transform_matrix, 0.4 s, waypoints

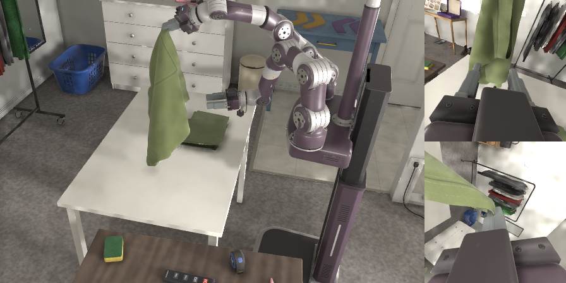R 653 109 664, 89 -1 -45, 41 44 80, 3. L 490 54 345, 93 36 -11, 37 -93 3, 54. Base. Camera 26 1530 1264, 23 -77 -59, -95 -31 3
right matrix: -0.186 0.410 0.893 0.653 0.898 0.439 -0.014 0.109 -0.398 0.800 -0.450 0.664; gripper: 0.003
left matrix: 0.094 0.367 0.925 0.490 0.064 -0.930 0.363 0.054 0.994 0.025 -0.111 0.345; gripper: 0.054
base: 0.000 0.000 0.000

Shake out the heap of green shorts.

right matrix: -0.188 0.407 0.894 0.653 0.894 0.447 -0.015 0.109 -0.406 0.797 -0.448 0.664; gripper: 0.000
left matrix: 0.117 0.448 0.886 0.497 0.089 -0.893 0.440 0.045 0.989 0.027 -0.144 0.352
